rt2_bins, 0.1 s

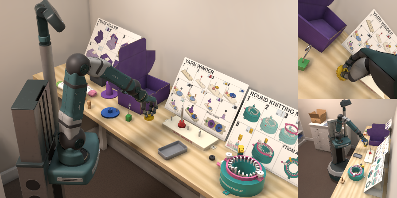R 376 337 77, 0 0 -100, 71 70 0, 11, tips 15 33 124, 21 57 125, 4 60 125. Base. Camera 466 -1539 1313, -4 85 -52, 100 5 0

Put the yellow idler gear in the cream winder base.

0 143 116 131 128 128 117 255 128 129 127 128 128 128 128 128 128 128 128 128
